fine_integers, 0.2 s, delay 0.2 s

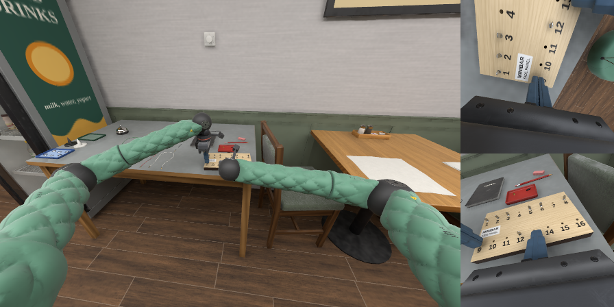R 804 168 32, 87 14 -48, 16 -99 0, 0. L 802 305 36, 1 -3 -100, -98 -22 0, 0. Camera 150 24 479, 84 20 -50, 23 -97 0
80419,16769,3238,-26215,-2080,-15601,0,80176,30477,3645,24320,-19546,398,16

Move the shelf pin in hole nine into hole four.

80381,16675,2234,-26450,-2122,-15292,0,82436,28614,6161,24359,-19578,433,22
